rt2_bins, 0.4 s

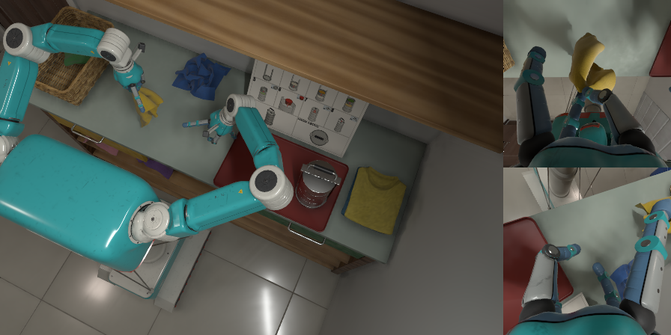R 400 -228 175, -20 47 -86, 91 41 2, 30, tips 0 -22 123, 95 0 110, 0 21 123, -90 0 114. L 403 24 283, 0 0 -100, 68 -73 0, 0, tips 0 -1 122, 75 0 122, 0 -9 128, -83 0 119. Base. Camera -44 -583 1330, 31 14 -94, 40 -92 0

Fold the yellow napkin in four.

0 126 139 129 148 133 113 195 128 128 128 128 128 128 128 128 128 128 128 128 126 128 136 128 128 147 255 128 128 128 128 128 128 128 128 128 128 128 128 128 128 128
